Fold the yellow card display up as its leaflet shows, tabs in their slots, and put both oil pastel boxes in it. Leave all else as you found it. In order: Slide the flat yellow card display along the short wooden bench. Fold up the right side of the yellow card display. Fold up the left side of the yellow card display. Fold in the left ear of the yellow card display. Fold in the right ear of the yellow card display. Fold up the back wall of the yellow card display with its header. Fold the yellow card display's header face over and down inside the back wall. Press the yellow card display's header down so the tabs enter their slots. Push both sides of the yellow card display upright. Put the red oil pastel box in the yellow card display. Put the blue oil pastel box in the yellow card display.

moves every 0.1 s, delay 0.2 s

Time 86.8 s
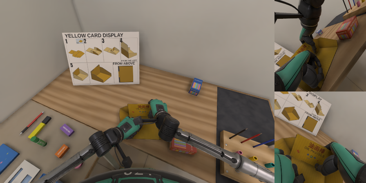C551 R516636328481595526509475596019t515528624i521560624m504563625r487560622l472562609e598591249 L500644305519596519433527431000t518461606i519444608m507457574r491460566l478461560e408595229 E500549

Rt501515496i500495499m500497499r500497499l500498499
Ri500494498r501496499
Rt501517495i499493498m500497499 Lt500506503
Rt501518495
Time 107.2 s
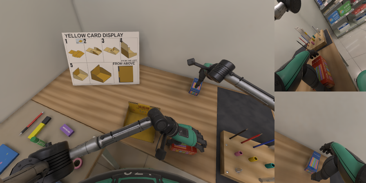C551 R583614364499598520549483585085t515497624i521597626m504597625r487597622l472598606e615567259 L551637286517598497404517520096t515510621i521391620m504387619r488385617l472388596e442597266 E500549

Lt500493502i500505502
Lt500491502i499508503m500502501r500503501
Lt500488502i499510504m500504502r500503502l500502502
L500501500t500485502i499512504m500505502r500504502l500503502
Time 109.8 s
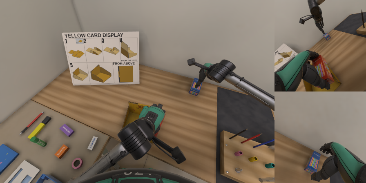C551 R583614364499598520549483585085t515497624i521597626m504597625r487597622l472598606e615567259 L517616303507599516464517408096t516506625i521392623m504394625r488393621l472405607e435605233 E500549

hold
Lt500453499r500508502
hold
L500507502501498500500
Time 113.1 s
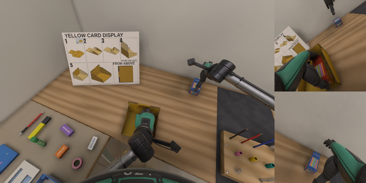C551 R583614364499598520549483585096t515464607i521629607m504628610r487628607l470622587e615567259 L514635308503598517482518403096t514506625i521392623m504394625r487393622l472405607e436605230 E500549

Rm500495504 L500501500
Rt500508507i500491508m500494505r500494505l501496504 L500503499t499474503i500518505m501509501r500506502l500499500
Rt500503503i500497503m500495504r500493505l501498503 Lt500498500i500502500m500501500r500501500
Rt500507505i500496504m500495504r500493504l501494506 L500502498t500501500i500500499m500499500r500499500
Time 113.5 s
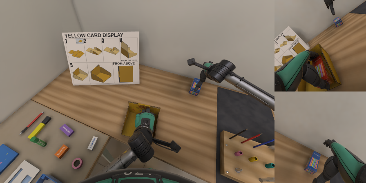C551 R583614364499598520549483585096t515468610i521625611m504626612r487626609l471621587e615567259 L514635308503598518482518403096t514506625i520392623m504394625r487393622l472405607e436605230 E500549

Rt500507504i500495504m500495504r500494504l501494506 L500501498t500501500i500499499m500499500r500499499l500499499
Rt500502501i500494504m500495504l501497503 L500497498t500501500i500499499m500498499r500498499l500498499
Rt500500499i500496502l500498502 L500491498i500498499m500498499r500498498
Rt500500499 L499482497t500501500i500497499m500497499r501497498
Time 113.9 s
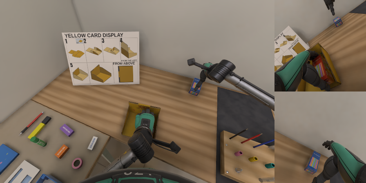C551 R583614364499598520549483585096t515476616i521619617m504620617r487618614l472615594e615567259 L514635307503598517482517403096t514510624i520389621m504391624r487391621l472404606e436605229 E500549

Rt500502502 L499472496i500498499m500498499l500499500
Rt500502501i500498501m500498500 L499464495t500506498i500497498m500496498r500496498l500494497
Rt500499500i500501500m501500500 L498459493t500507497i500499499m500499499r500499499l500491494
R501500501t500501500i500501500 L486461495500502501500t501502499i500505503m500504502r500504502l500495497e494500510
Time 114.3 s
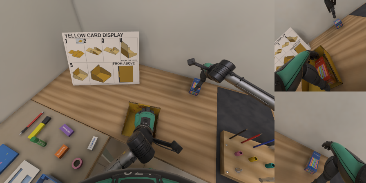C551 R583614364499598520549483585096t515476617i521616618m504617619r487617615l472614595e615567259 L513627306503598517482517403096t514511623i521386620m504388623r488388619l472401605e438605229 E500549

R502501504t501500501i500501500m500501500 L463469501498504501500i500507504l500497498e471496512
R503502506t500501501 L447477513496507501500t500495502i501505502m500504502r500505503l500501500e459493513
R502501507 L445480527495508501500i501506503m500505501r500505502e464491518
R503502507 L446480536495508502500t500492502i500505502m500502500r500506501l499501500
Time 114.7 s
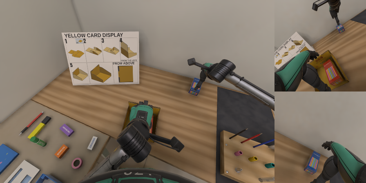C551 R583614365499598520549483585096t516477617i521617618m504617619r487617615l472614595e614568260 L504613305503599515478516404096t515514622i521391622m504391624r488390620l473397603e429603233 E500549

R504502508 L441479537495508502500t500499500i500500501m500501500r500502500l499500500
R505503507 L433480530495508502500t500497501i500503501m500505501r500504500l499502501
R504501507 L426480519495507501500t500495500i500508501m500507501r500505500
R504501506 L423480507495507501500t500493500i500510501m500511500r500509500l500503502
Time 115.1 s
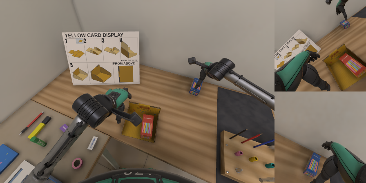C551 R585615367499598520549483585096t515477617i521616618m504617619r487617615l472614595e613568261 L480605318502600508467508406096t515509624i521394624m504394625r488396622l473402605e415598240 E500549

R504501506500501500500 L425479495495508501500t500495500m500505500r500505500e463477481
R504502506 L430480487495508501500t500495500i500505500m500505500r500505500l500504502e472480477
R504502507 L437481483495508502500t500494500i500506500m500505500r500505500l500503501e480484478
R503502506 L452484485496506502500i500506500l500503501
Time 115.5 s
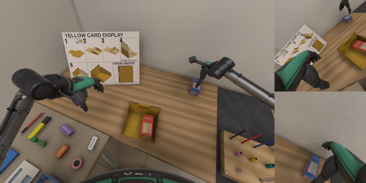C551 R587616370499598520550483585096t515477617i521616618m504617619r487617615l472614595e612569263 L450597320502600501456502410083t515502624i521404625m504404625r488404622l473406607e400589234 E500549

L475491491497503501500t500496500i500504500m500505500r500505500
L492498497t500490500i500505500
Lt500499500i500501500r500501500
R501499500 Lt500501500r499500500
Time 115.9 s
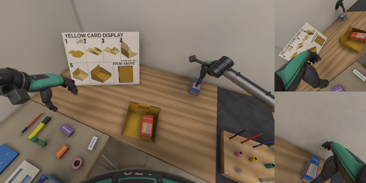C551 R587617372499598520550483585096t515477617i521616618m504617619r487617615l472614595e611569264 L434591315500600497450498414070t515496624i521411625m504410625r488410622l473412609e397587230 E500549

hold
Li500499500
R500499500 L500501500
R500499500
Lr501500500
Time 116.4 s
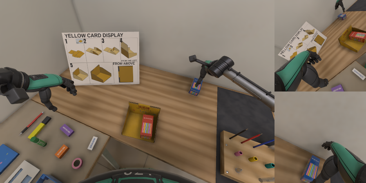C551 R588617372499598520550483585096t515477617i521616618m504617619r487617615l472614595e611569264 L434591315500600496450497413068t515494624i521412625m504411625r487411622l473412609e397587230 E500549

R500499500
hold
R500501500
R500510500
R501522500
R501529501501501500500
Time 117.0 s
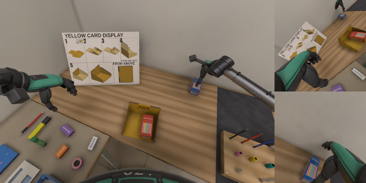C551 R588617372499598520550483585096t515477617i521616618m504617619r487617615l472614595e611570264 L434592315500600496450497413068t515494624i521412625m504411625r488411622l473412609e397587230 E500549

R501531501
R501530501
R500528501
R500522500
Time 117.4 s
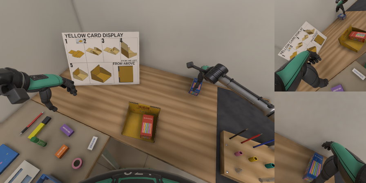C551 R588628373499598520551483585096t515477617i521616618m504617619r487617615l472614595e608574264 L434592315500600496450497413068t515494624i521412625m504411625r488411622l473412609e397587230 E500549

R500515500
R501506500
hold
hold
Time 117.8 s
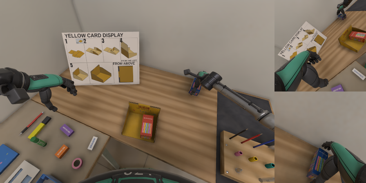C551 R588637373500598520550483585096t515477617i521616618m504617619r487617615l472614595e606576264 L434592315500600496450497413068t515494624i521412625m504411625r488411622l473412609e397587230 E500549

Rt500502501i500496503m500497502r500498501l500498502
Rt500505503i500493504m500495503r500495503l500495504
Ri500493503m500494503
Ri500496502m500495503r500496503l500496503
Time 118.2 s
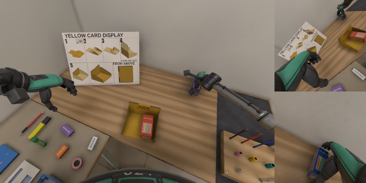C551 R588637373500598521550482585096t515479619i521613621m504614621r487615616l472612597e606576264 L434592315500600496450497413068t515494624i521412625m504411625r488411622l473412609e397587230 E500549

Rt500504502r500496502l500497502
Rt500506502i500498501m500499500r500497502
Rt500502501m500498501l500497502
R500500500t500504502i500495503m500495502r500496502l500496503
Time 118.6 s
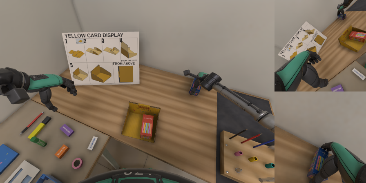C551 R588637373500598521551482585096t515485621i521609623m504609624r487610620l472607600e606576264 L434592315500600496450497413068t515494624i521412625m504411625r488411622l473412609e397587230 E500549

Rr500495501
Rt501500500i500496502m500495501r500495501l500496502
R500501500t500508502m500498500r500494500l500497502
Rt500526505i500488503m500494500
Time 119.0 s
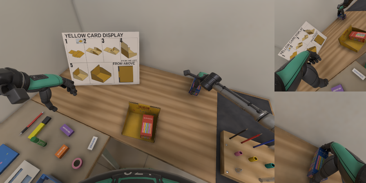C551 R588636373500598521551482584096t515485622i521607624m504604626r487605621l472602604e606576264 L434592315500600496450497413068t515494624i521412625m504411625r488411622l473412609e397587230 E500549

Rt500543504i499479505m500490501r500494501
Rt501547502i499475505m500488501r500491502
Ri499473505m500487501r501489502
Rt500543501m500486501r501490502 L500500500
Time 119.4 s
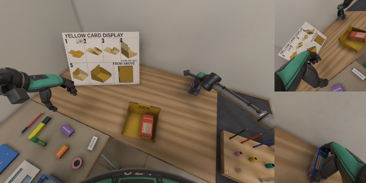C551 R588637373500598521550482584096t516492624i520607624m504604626r487604621l472600605e606576264 L434592315500600496450497413068t515494624i521412625m504411625r488411622l473412609e397587230 E500549

Ri500472505
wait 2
R491483491499499500500
R481466480e516487491
R470460471500497500500t498542501m501485501r501489502
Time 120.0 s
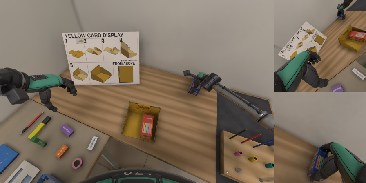C551 R587635371500598521550482585096t516492624i521607624m504604626r487605621l472600605e607576263 L434592315500600496450497413068t515494624i521412625m504411625r488411622l473412609e397587230 E500549

R463467465500496500500
R456474461499496500500
R454478459499496500500
R452481458499495500500
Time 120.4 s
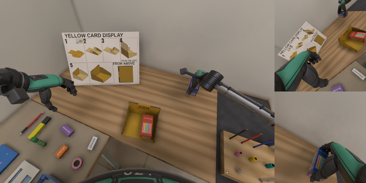C551 R573621358499598521547482587096t515492624i521606624m504604626r487605621l472600605e612572258 L434592315500600496450497413068t515494624i521412625m504411625r488411622l473412609e397587230 E500549

R452481458499495500500
R452480458499495500500e494507502
R451480457500495500500e491509505
R451480457500495500500t497542501
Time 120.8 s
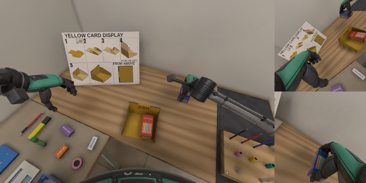C551 R554614342498598520541483590096t515492624i521606624m504604626r487605621l472600605e612574256 L434592315500600496450497413068t515494624i521412625m504411625r488411622l473412609e397587230 E500549

R451481458499495500500
R451483461499495500500
R449486464499496500500
R449494468499496500500
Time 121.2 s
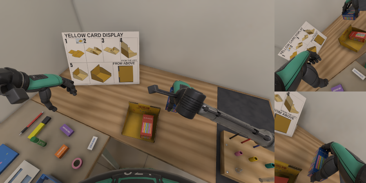C551 R534606325496598520535483592096t514492624i521606624m504604626r487605621l472600605e604581259 L434592315500600496450497413068t515494624i521412625m504411625r488411622l473412609e397587230 E500549

R448504472500496500500e460521514
R447517479500496500500e459518511
R445525486500496500500t499541501r501488502e457518508
R444530490499496500500e456517505
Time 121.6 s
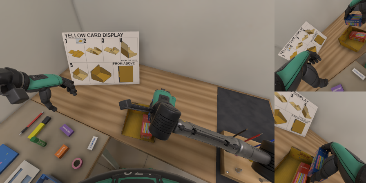C551 R513608314495598520530482594096t514492624i521606624m504604626r487605621l472600605e588590264 L434592315500600496450497413068t515494624i521412625m504411625r488411622l473412609e397587230 E500549

R447529491499496500500e459513503
R466519494e474507501
R487507497e491503500
R499500500500499501500
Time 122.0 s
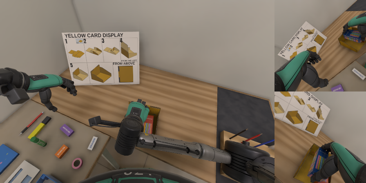C551 R493619310495598519526483595096t514492624i521606624m504604626r487605621l472600605e572596266 L434592315500600496450497413068t515494624i521412625m504411625r488411622l473412609e397587230 E500549

hold
hold
hold
R500499499
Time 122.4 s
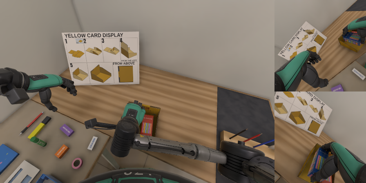C551 R493619310494598519525483595096t514492624i521606624m504604626r487605621l472600605e572595266 L434592315500600496450497413068t515494624i521412625m504411625r488411622l473412609e397587230 E500549

R501507500t500540502
R502520503501501500500
R503531506
R503534507
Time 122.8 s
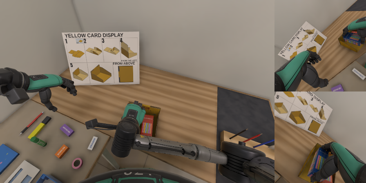C551 R493622310494598519525483595096t514492624i521606624m504604626r487605621l472600605e573596265 L434592315500600496450497413068t515494624i521412625m504411625r488411622l473412609e397587230 E500549

R502527506
R501513503
hold
hold
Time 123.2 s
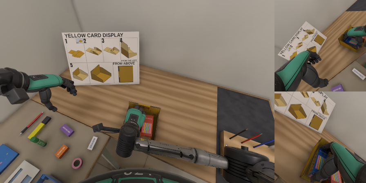C551 R494633313495598519526483595096t514492624i521606624m504604626r487605621l472600605e574597262 L434592315500600496450497413068t515494624i521412625m504411625r488411622l473412609e397587230 E500549

hold
R500502500
R500504500i499473505r501487503
R500505500e501499502
R500505500
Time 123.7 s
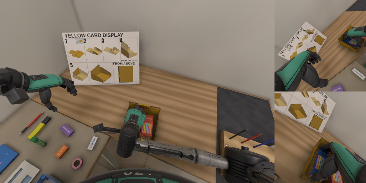C551 R494634313495598519526483595096t514492624i521606624m504604626r487605621l472600605e574597262 L434592315500600496450497413068t515494624i521412625m504411625r488411622l473412609e397587230 E500549

R500499500t500540502r501489502
hold
hold
hold
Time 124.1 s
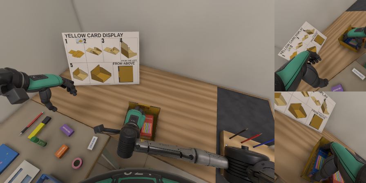C551 R494634313495598520526482595096t515491624i521605624m504603626r487604622l472600605e574596263 L434592315500600496450497413068t515494624i521412625m504411625r488411622l473412609e397587230 E500549

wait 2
R500501499
R500503499t499530503i499480504m501490500r501492502
R500503499t500510502i500493502m500497500r500497501
Rt500499500i500501500m500501500r500501500
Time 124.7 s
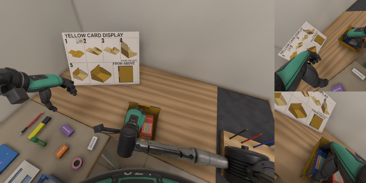C551 R494634313494598520526482595096t515491624i521606624m504603626r487604622l472600605e574597263 L434592315500600496450497413068t515494624i521412625m504411625r488411622l473412609e397587230 E500549

R499501499t500499500i500501500m500501500r500501500l500501499
R499499498t500499500i500501499m500502499r500502500l500502499
R499494498t500501500i500501499m500502499r500502499l500503499
R499487497t500498500i501506497m500504498r500503498l500504498
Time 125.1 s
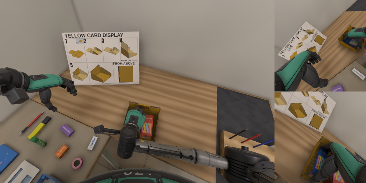C551 R494635312495598520526482595096t515487623i520609623m503606626r487606622l472601604e574597263 L434592315500600496450497413068t515494624i521412625m504411625r488411622l473412609e397587230 E500549

R499476497t500496498i501508496m500504498r501502499l500504497
R499467496i501505496r501502499l500506496
R499460493t500497498i500506496m501503498r501503498l500506496
R502459494500499500500t500501500i500498500m501499500r501500500l500502498
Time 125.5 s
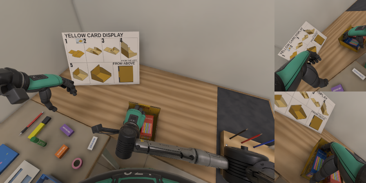C551 R493628311494598520526482595096t515484621i521611622m503610623r487609620l472604602e573596263 L434592315500600496450497413068t515494624i521412625m504411625r488411622l473412609e397587230 E500549

R520464507498493498500t500501500i500498501m501500500r500501500l500502498
R542470521497486497500t500501500i500496502m500499501r500499501l499500500e548478509
R555474530497482496500e565468506
R558474532497481496500t500501501i500498501m500498501r500498501l500499501e566461499
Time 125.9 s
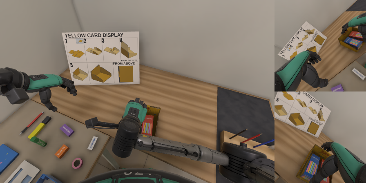C551 R498613312495598518520484597096t515484621i521611621m504610623r488611620l472608599e581593267 L434592315500600496450497413068t515494624i521412625m504411625r488411622l473412609e397587230 E500549

R556474532496481496500t500503501i500499500m500499500e563457494
R555473531497481497500t500511503i500496502m500497501r500498501l500498502
R554474530497482497500t500502501i500499501m499500500l500498501
R551475528497483497500t500507502i500498501m500498501
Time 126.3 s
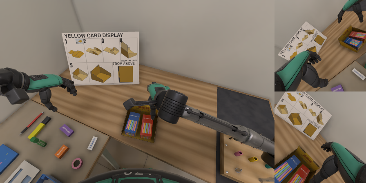C551 R521603324496599512492488599096t515486622i521608622m504609624r488609620l472607600e606576265 L434592315500600496450497413068t515494624i521412625m504411625r488411622l473412609e397587230 E500549

R534483519498489498500t500496499i500500501m500500501
Rt500503501i500497501m500498501
Rt500495499i500501500m500500501
R499500499i500501500m500500499
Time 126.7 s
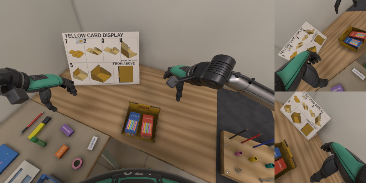C551 R538594334498600508472491596096t515490623i521607623m504608625r488608621l473602603e617563260 L434592315500600496450497413068t515494624i521412625m504411625r488411622l473412609e397587230 E500549

Rm500501500
hold
hold
hold
